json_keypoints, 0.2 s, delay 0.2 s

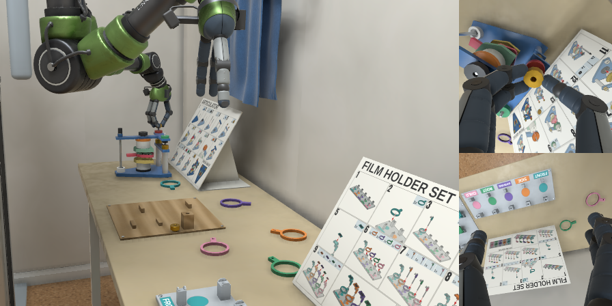R 301 -469 401, 0 1 -100, 14 99 1, 126, tips 0 -75 146, 12 74 147, -12 74 147. L 447 596 175, -5 -2 -100, 87 49 -5, 15, tips 0 16 143, 12 -18 146, -12 -15 145. Base. Camera 36 -1241 481, 35 91 -22, 94 -35 3
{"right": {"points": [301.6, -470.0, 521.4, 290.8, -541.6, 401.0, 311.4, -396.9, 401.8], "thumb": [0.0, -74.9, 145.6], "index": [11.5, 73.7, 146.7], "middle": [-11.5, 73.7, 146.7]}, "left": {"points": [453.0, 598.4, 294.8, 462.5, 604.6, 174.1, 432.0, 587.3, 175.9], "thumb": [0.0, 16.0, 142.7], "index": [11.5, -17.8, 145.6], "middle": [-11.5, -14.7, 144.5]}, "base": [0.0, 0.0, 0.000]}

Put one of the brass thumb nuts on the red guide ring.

{"right": {"points": [301.7, -469.8, 521.5, 290.8, -541.4, 401.1, 311.4, -396.8, 401.9], "thumb": [0.0, -74.8, 145.6], "index": [11.5, 73.6, 146.8], "middle": [-11.5, 73.6, 146.8]}, "left": {"points": [453.2, 599.0, 287.5, 456.2, 601.5, 167.1, 438.8, 591.6, 168.2], "thumb": [0.0, -2.1, 134.8], "index": [11.5, 2.2, 136.6], "middle": [-11.5, -1.1, 139.2]}, "base": [0.1, 0.1, 0.000]}
